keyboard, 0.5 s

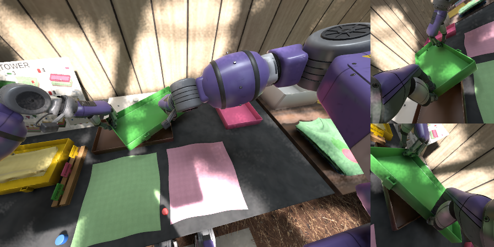R -54 384 345, 15 97 19, -71 -3 71, 0, tips 16 39 124, 17 51 124, 4 52 126, -13 52 121. L -287 381 294, -1 100 3, -71 1 -71, 0, tips 16 -39 124, 23 -51 124, 4 -52 124, -13 -51 122. Base. Camera 482, 0 78 63, 100 0 0

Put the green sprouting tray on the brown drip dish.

R> a49 f1 s36 e13 thumb -2 0 0 index 0 -1 0 L> a54 f1 w19 e13
